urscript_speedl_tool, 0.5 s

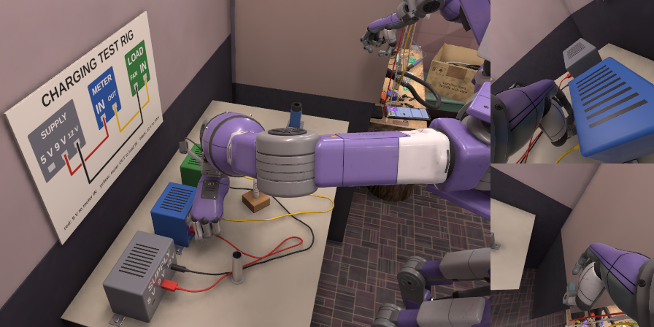R 388 539 1164, 0 100 0, -69 0 72, 9, tips 18 30 106, 18 64 108, 6 43 74, -10 40 66. L -84 701 604, 2 100 -7, 17 6 98, 0, tips 15 -39 106, 19 -53 108, 7 -45 63, -10 -43 56. Base. Camera 732, 0 64 77, 100 0 0

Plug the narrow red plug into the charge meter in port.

speedl(in_tool([0.000, 0.000, 0.000, 0.00, 0.00, 0.00]), a=5) # right
rq_move(232) # right
set_thumb([0.000, 0.000, 0.000]) # right
set_index([0.000, 0.000, 0.000]) # right
set_middle([0.000, 0.000, 0.000]) # right
set_ring([0.000, 0.000, 0.000]) # right
speedl(in_tool([-0.011, -0.002, 0.001, 0.00, 0.00, 0.00]), a=5) # left
rq_move(229) # left
set_thumb([0.001, 0.033, 0.009]) # left
set_index([-0.005, -0.038, 0.005]) # left
set_middle([0.000, 0.003, 0.019]) # left
set_ring([0.000, 0.006, 0.020]) # left
set_base([0.000, 0.000, 0.000])
